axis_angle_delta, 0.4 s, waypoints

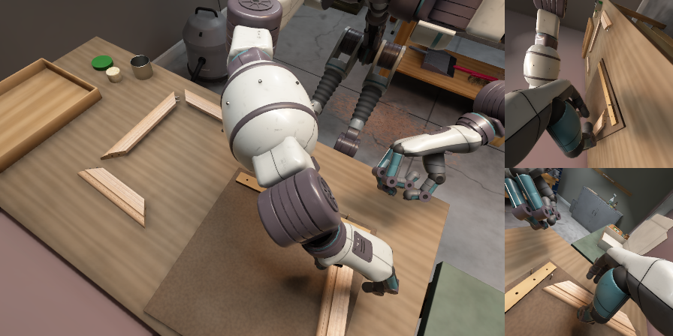R 862 244 79, -1 3 -100, -24 97 3, 66, tips 21 15 153, 30 101 155, 6 101 155. L 687 275 119, 69 15 -71, -34 93 -12, 3, tips 24 -41 133, 27 -75 135, 9 -55 92. Base. Camera 1097 162 640, -49 -28 -83, -53 85 3

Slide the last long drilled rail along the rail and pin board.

right position: 0.2 0.1 -5.0; gripper: 6.7; thumb: 0.0 0.0 0.0; index: 0.0 0.0 0.0; middle: 0.0 0.0 0.0
left position: 0.0 0.0 0.0; gripper: 0.4; thumb: 0.0 0.1 0.0; index: 0.0 0.0 0.0; middle: 0.0 0.0 0.0
base: 0.0 0.0 0.0
